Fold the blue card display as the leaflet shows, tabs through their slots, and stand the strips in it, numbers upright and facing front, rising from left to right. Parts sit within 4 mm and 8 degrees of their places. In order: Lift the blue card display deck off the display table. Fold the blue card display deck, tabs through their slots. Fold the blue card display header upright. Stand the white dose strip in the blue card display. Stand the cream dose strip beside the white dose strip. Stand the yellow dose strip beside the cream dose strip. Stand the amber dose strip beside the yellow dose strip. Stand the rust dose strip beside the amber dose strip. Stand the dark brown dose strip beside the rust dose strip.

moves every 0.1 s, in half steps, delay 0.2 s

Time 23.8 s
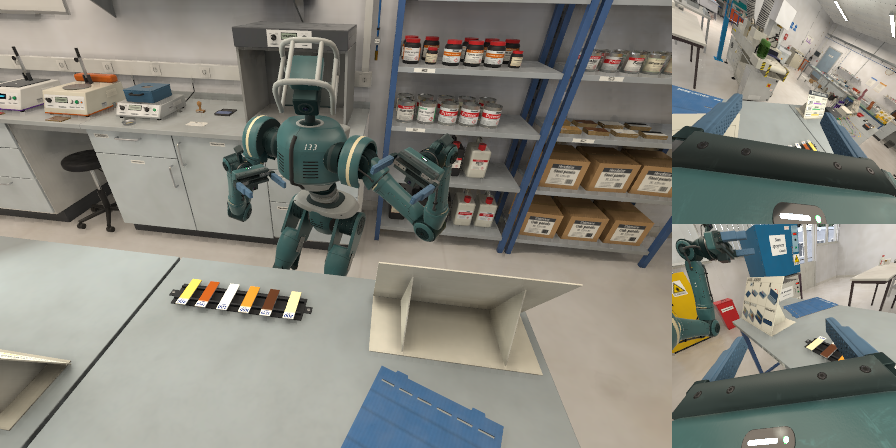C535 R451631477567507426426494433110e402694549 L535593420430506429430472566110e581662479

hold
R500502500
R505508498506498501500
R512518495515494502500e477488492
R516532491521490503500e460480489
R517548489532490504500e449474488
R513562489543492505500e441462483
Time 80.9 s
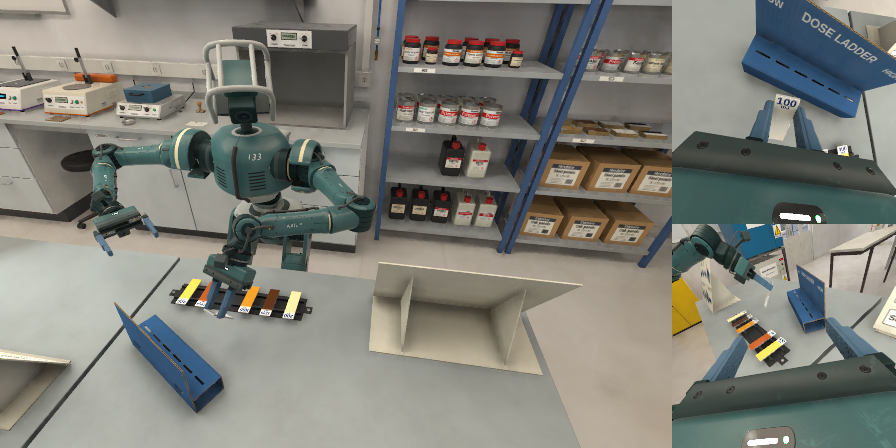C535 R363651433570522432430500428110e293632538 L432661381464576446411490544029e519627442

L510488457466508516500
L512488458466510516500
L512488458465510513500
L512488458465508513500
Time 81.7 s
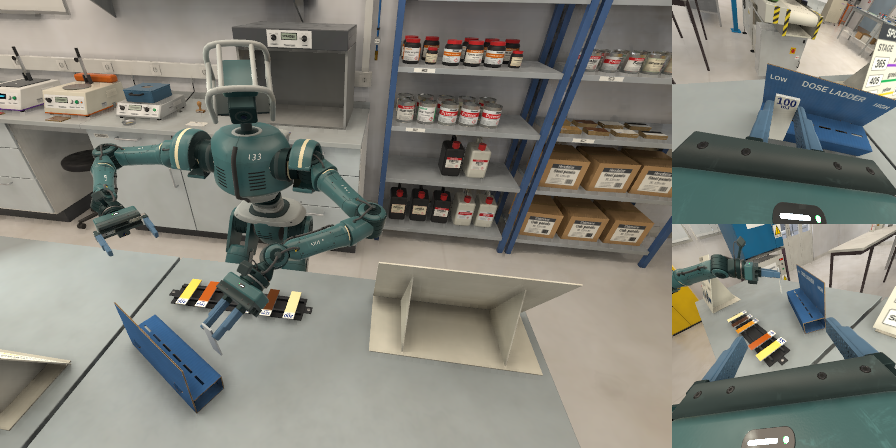C535 R363651433570522432430500428110e293632538 L436656362444534424419498559029e528637449

L473504458
L485504478499500502500
L495506493
L500506500500500500500
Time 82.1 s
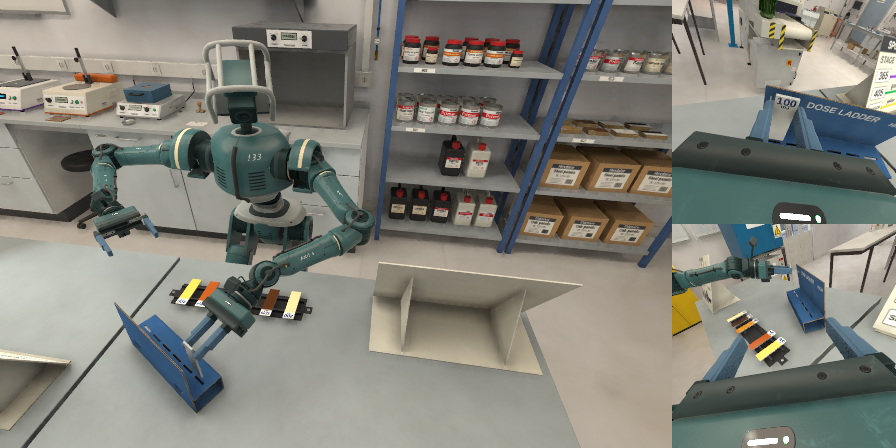C535 R363651433570522432430500428110e293632538 L430656351443528423420500560029e519640443

L500504500
hold
hold
hold
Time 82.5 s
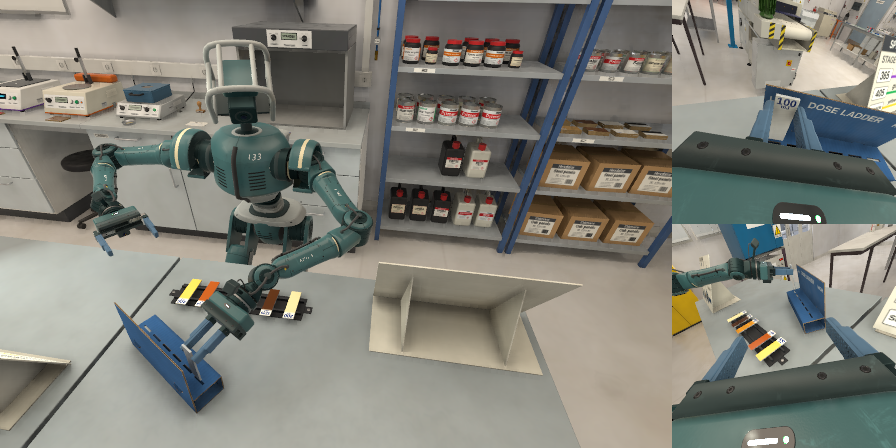C535 R363651433570522432430500428110e293632538 L430657351442527423420500560029e518640443

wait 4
L503508499
L504518500
hold
hold
L500500500
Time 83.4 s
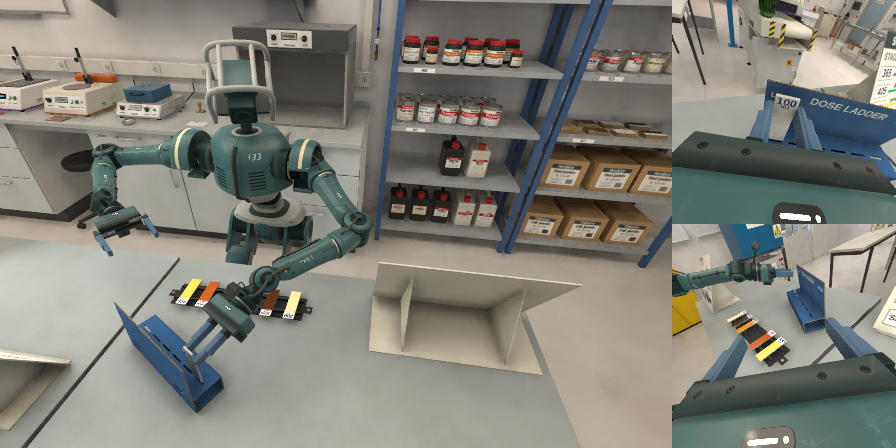C535 R363651433570522432430500428110e293632538 L430659351442528423420499560029e518641443

hold
L500502500
L500508500
L500516500
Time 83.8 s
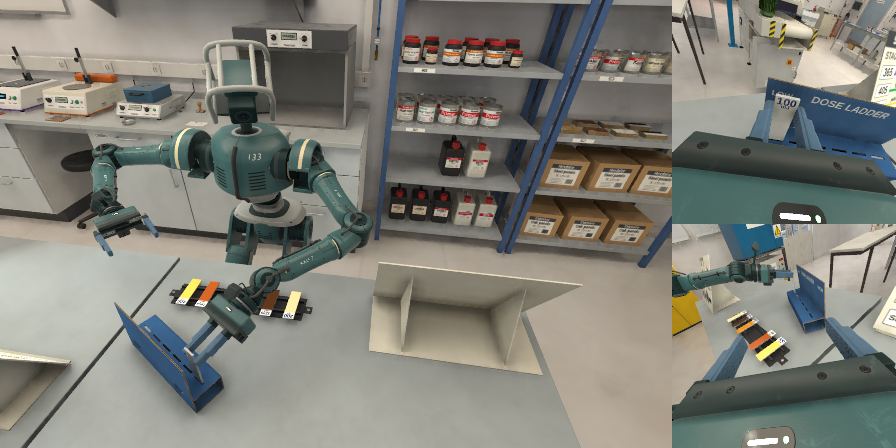C535 R363651433570522432430500428110e293632538 L430659351442527423420499560029e518642443

hold
L500504500
hold
hold
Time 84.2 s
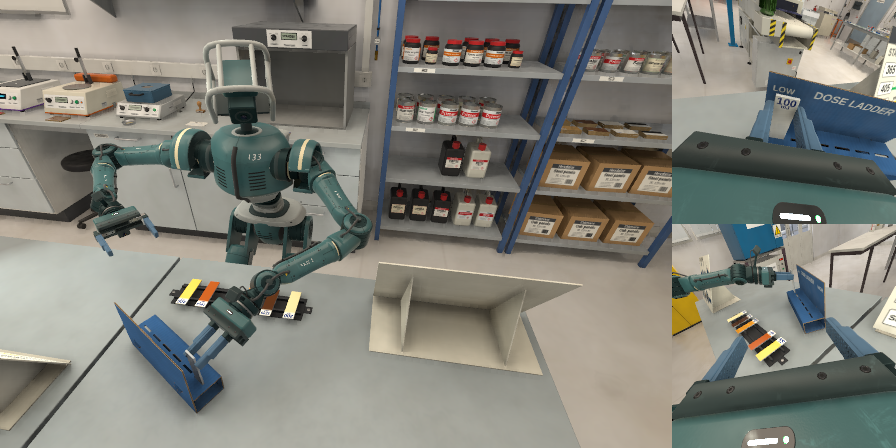C535 R363651433570522432430500428110e293632538 L430662351442527423420499560029e518643444

L500522500
L500542500
L498544499
L498536499
L499522502
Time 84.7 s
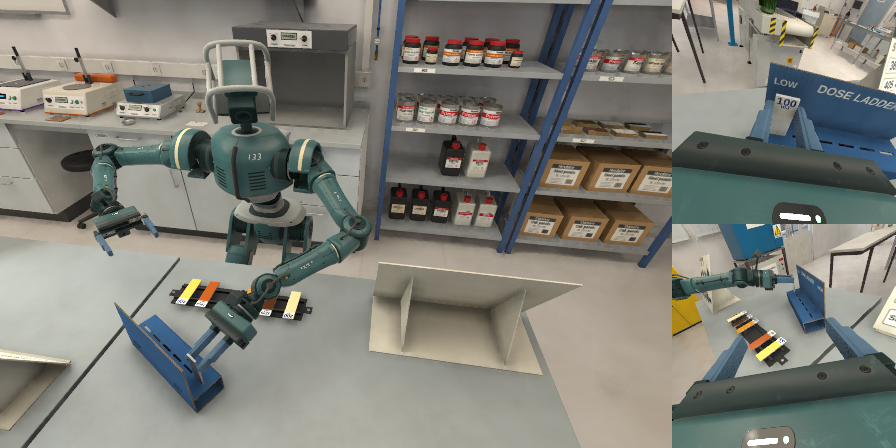C535 R363651433570522432430500428110e293632538 L430666351442527423420500560029e517646444

L502512501500500500510
L500504500500500500505
L500502500
hold
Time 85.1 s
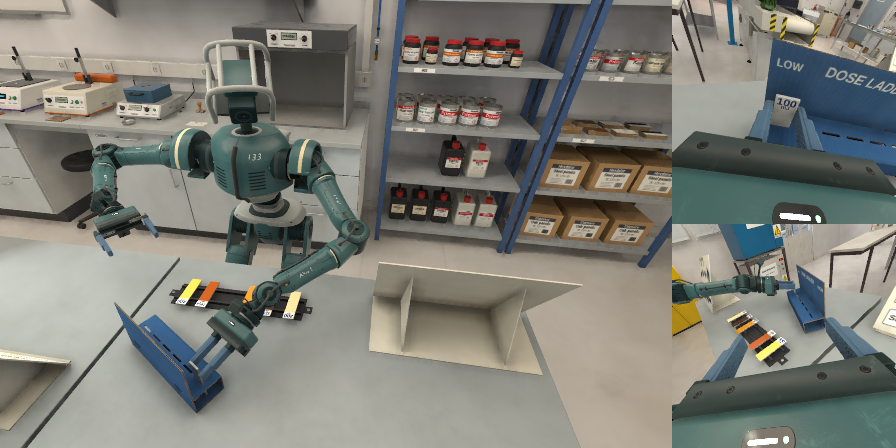C535 R363651433570522432430500428110e293632538 L430671351442527423420499560035e516650445

hold
hold
hold
hold
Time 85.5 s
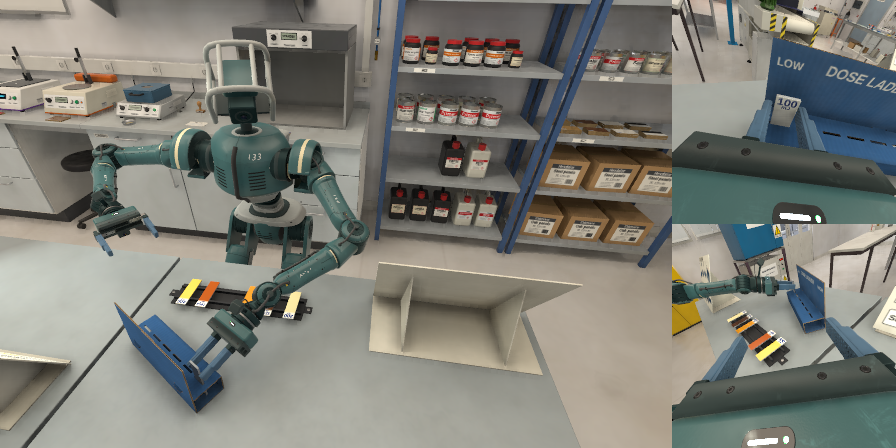C535 R363651433570522432430500428110e293632538 L430672351442527423420499560034e516650445

L512494516
L526488532504500497508
L537478545512496495500
L541472550521494491500
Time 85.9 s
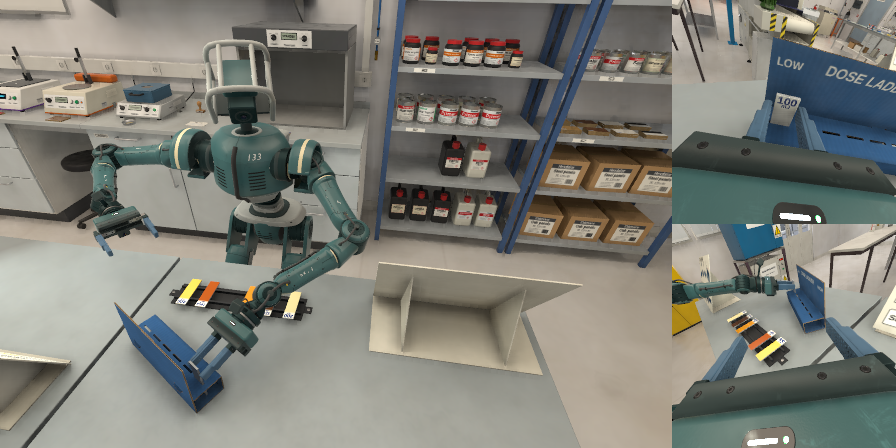C535 R363651433570522432430500428110e293632538 L431671352442528423420500560034e517650446

L539482549529494489500
L533498543533492486500e526452507
L529508539536492485500
L530508537536492485500
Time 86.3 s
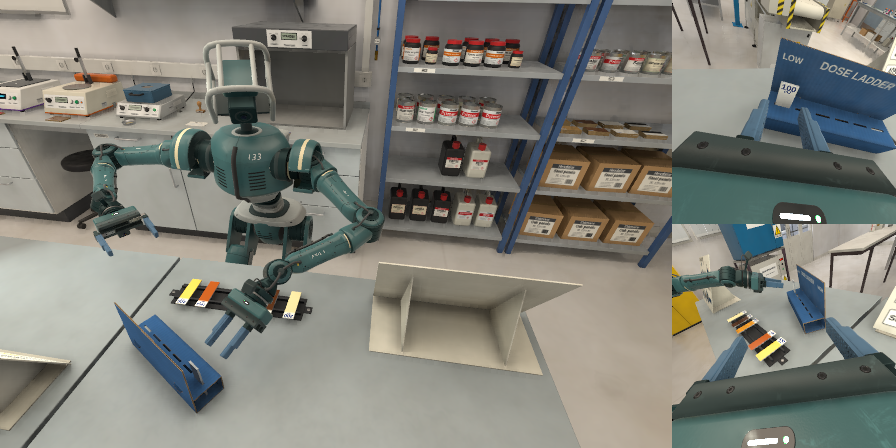C535 R363651433570522432430500428110e293632538 L439666362447541426418496556042e528640449

L530506537534492484500
L529508539534492484500
L530508537535490487500
L530506537535490487500
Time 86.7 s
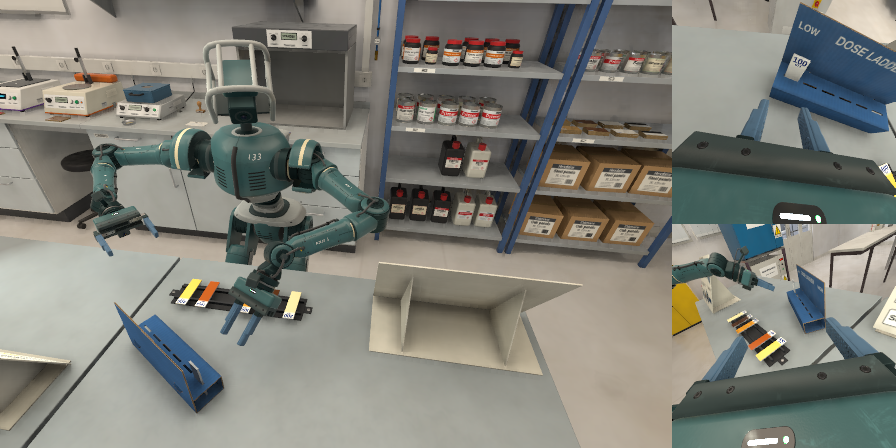C535 R363651433570522432430500428110e293632538 L446668371457564436413492549042e530632450

L528506536534492484500
L527504538534492484500
L529504539533490486500
L531504540533490486500
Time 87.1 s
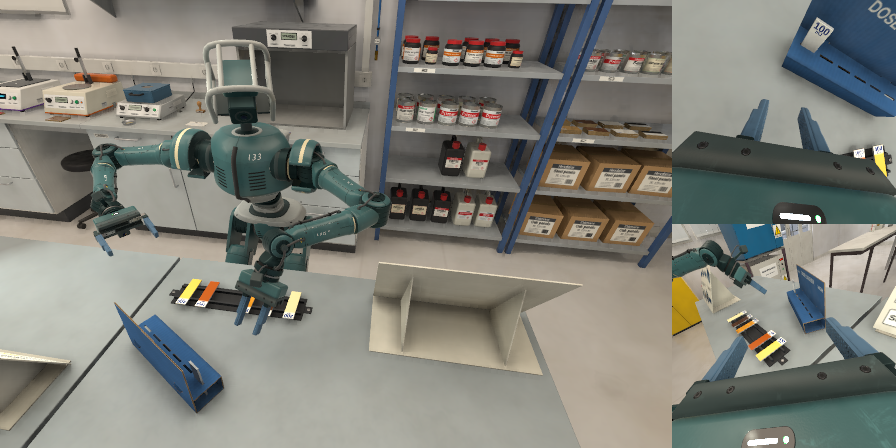C535 R363651433570522432430500428110e293632538 L452669379469582452409489541042e530628449

L531504540535492487500
L529504539536492485500
L529502539534492484500
L529502539533490486500
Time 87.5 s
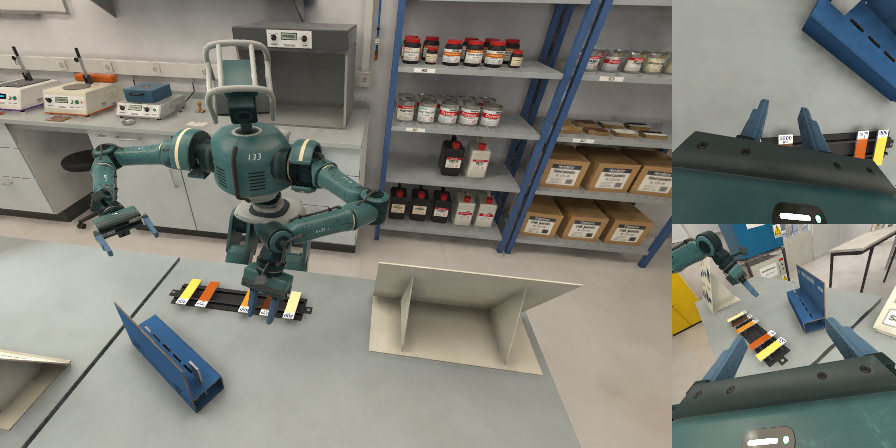C535 R363651433570522432430500428110e293632538 L458670388480594472406489532042e529626448

L530502541533490486500
L530502541534492484500
L528500541536492485500
L528500541533490486500e491490495
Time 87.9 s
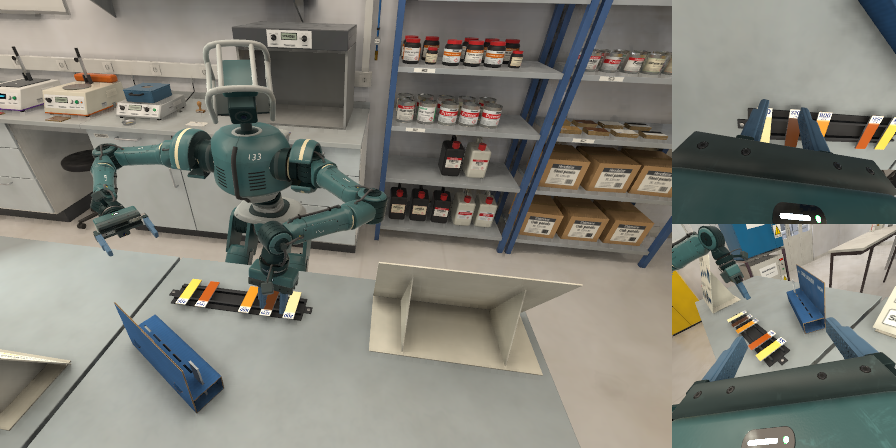C535 R363651433570522432430500428110e293632538 L465671396491600496403492523042e527624447

L527510538530492487500
L524522531526494489500
L513536518517496494500
L505542507
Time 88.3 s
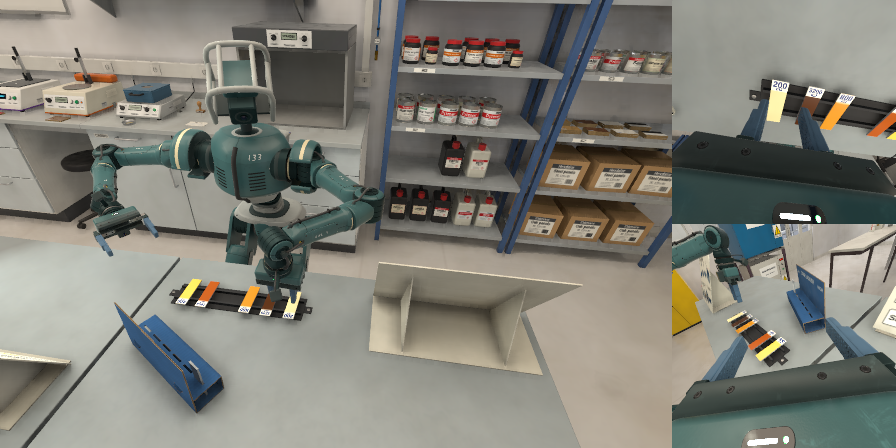C535 R363651433570522432430500428110e293633538 L471672405501598520401498515042e525623446

L500530500
L500512500
L500502500
hold
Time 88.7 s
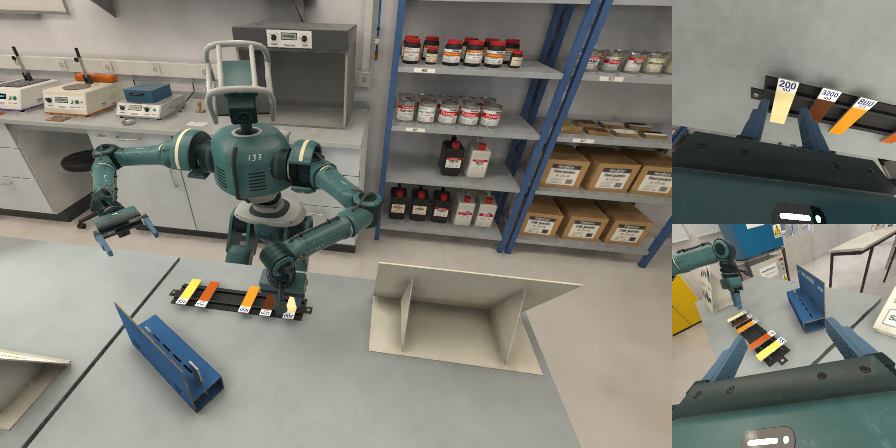C535 R363651433570522432430500428110e293633538 L473679407503596528401499514042e524626445

hold
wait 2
L500510500
L500520500
L501524498
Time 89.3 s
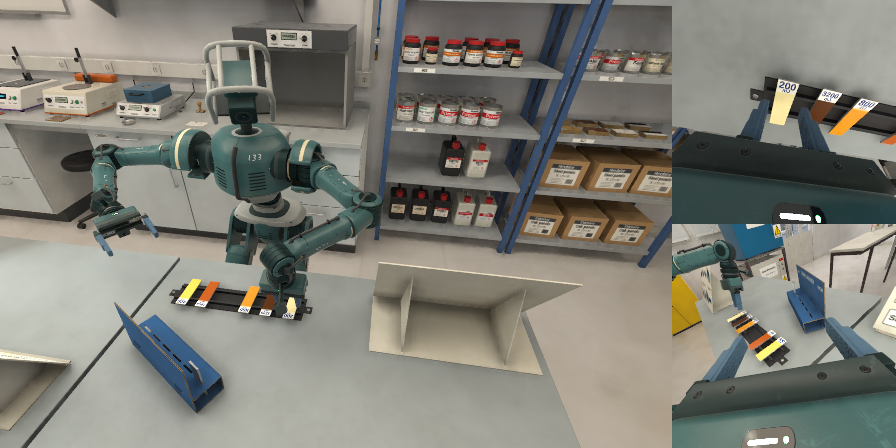C535 R363651433570522432430500428110e293633538 L472679407503596527401499514042e524626445

L501522498499500497500
L500524500
L500524500500500500500
L500520500
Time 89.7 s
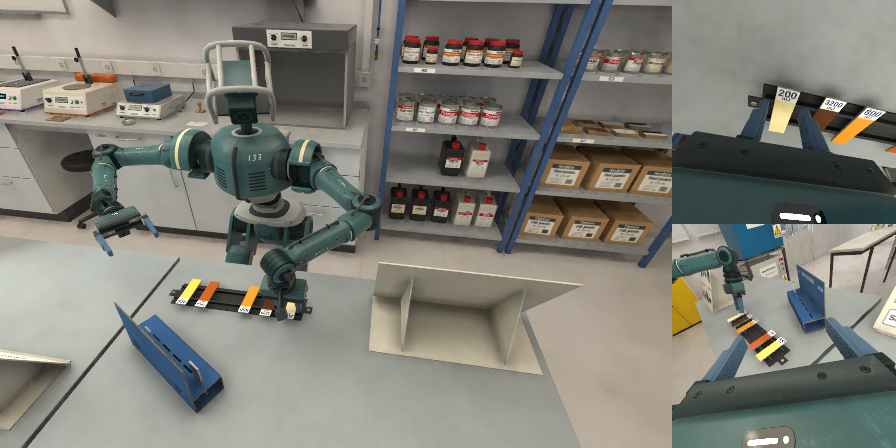C535 R363651433570522432430500428110e293633538 L473684407504596527401500514042e524628445

L500510500
L500504500
L500502500500500500479
hold
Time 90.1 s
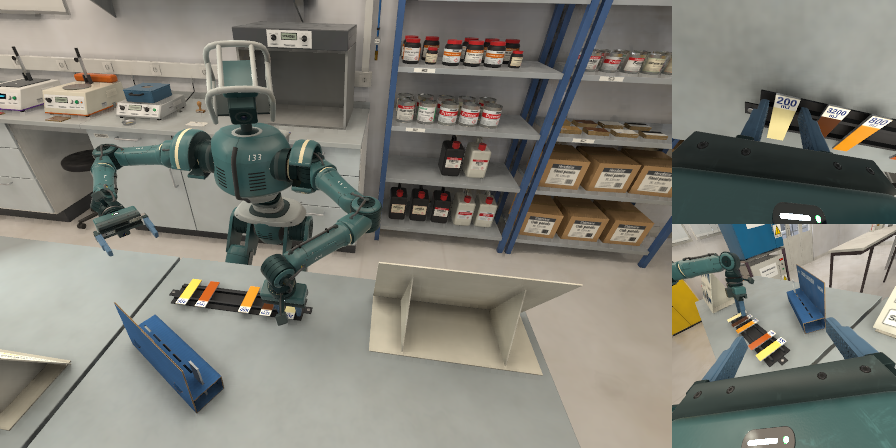C535 R363651433570522432430500428110e293633538 L473688407504596527401500514042e524630445

hold
hold
hold
hold
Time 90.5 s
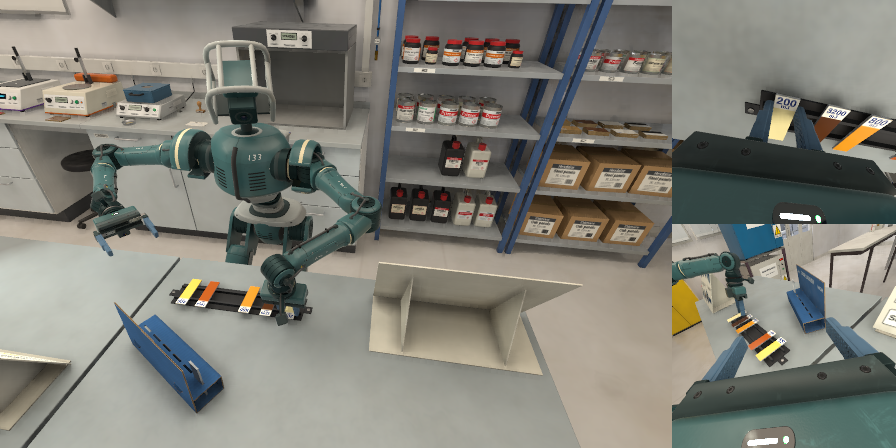C535 R363651433570522432430500428110e293633538 L473688407504596527401500513029e524630445

L499478497495502502500
L497454496488504505500
L492438489479506509500e522470514
L483438481473506512500
L472450473470508513500
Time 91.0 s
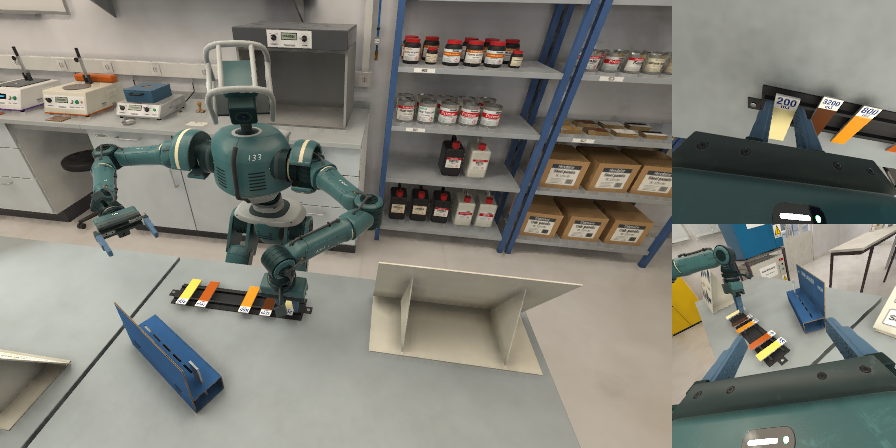C535 R363651433570522432430500428110e293633538 L472682407502598521401499516029e525628446

L467470468468510512500
L465478465467510514500
L463478464467508514500
L462478465467508514500
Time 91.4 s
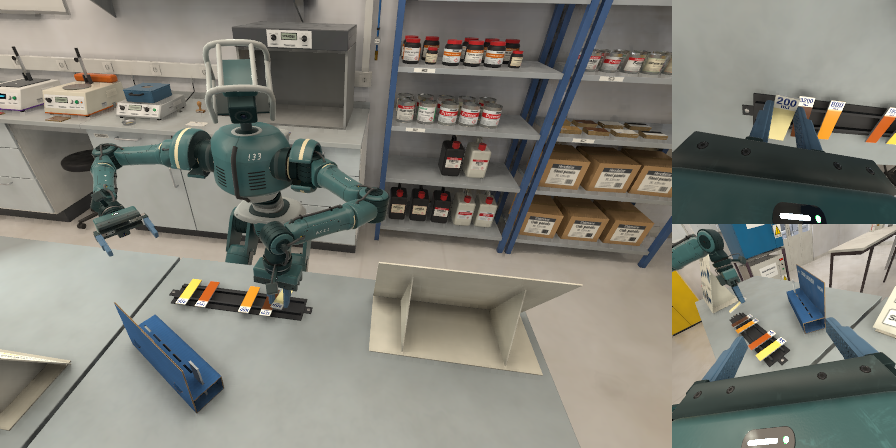C535 R363651433570522432430500428110e293632538 L466672400493600498403494523029e528624448

L462478465467510514500
L464478466467510514500
L462478465466508516500
L462480465466508516500
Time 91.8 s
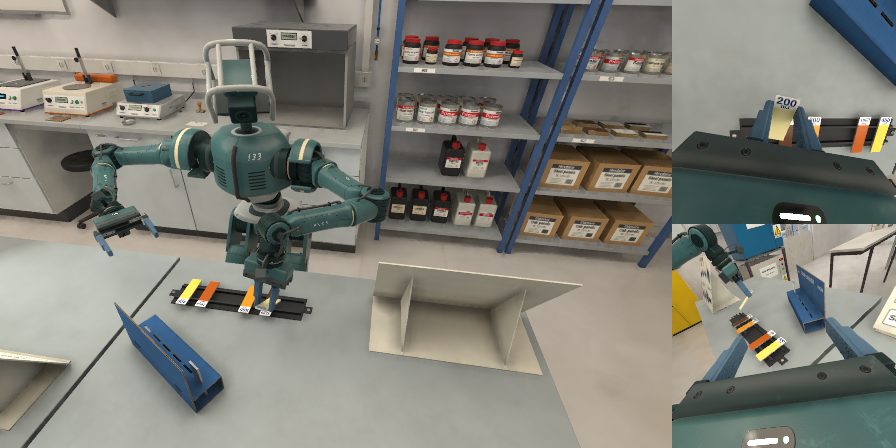C535 R363651433570522432430500428110e293632538 L458667393483595475405491531029e529624449

L464480466467510514500e505502503
L464482466467510514500e503504504
L463484468467508514500e502508501
L463486468467508514500
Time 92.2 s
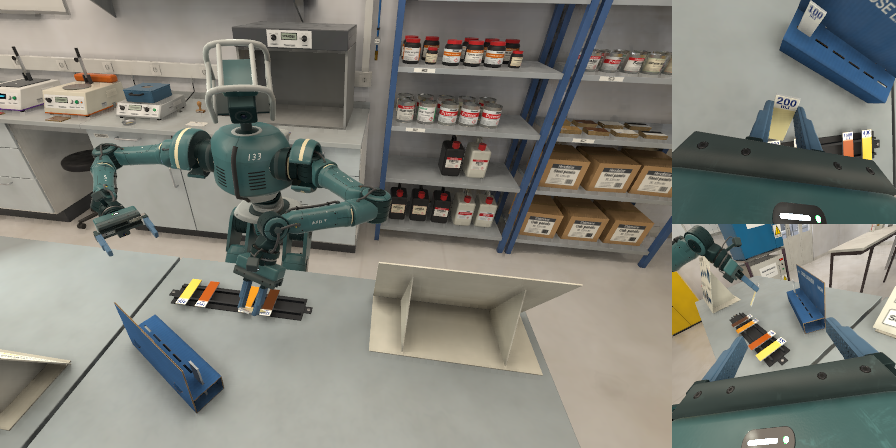C535 R363651433570522432430500428110e293632538 L450663385471584454409490540029e530625449

L463486468467510514500
L463488468467510514500
L462488470466510516500
L462488470466508516500
